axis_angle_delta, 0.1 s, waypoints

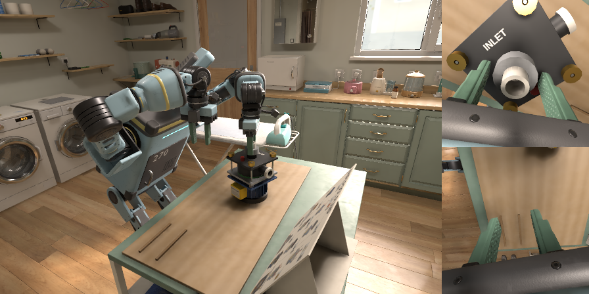R 419 -156 297, 0 0 -100, 99 16 0, 40. L 528 14 222, 0 1 -100, 30 -95 -1, 64. Base. Camera 931 -845 633, -49 78 -39, 86 52 -5

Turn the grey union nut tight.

right position: 0.1 -0.1 -0.1; rotation: -0.89 -0.09 0.45 0.2
left position: 0.0 0.0 0.0; rotation: -0.02 -0.01 1.00 28.5
base: 0.0 0.0 0.0
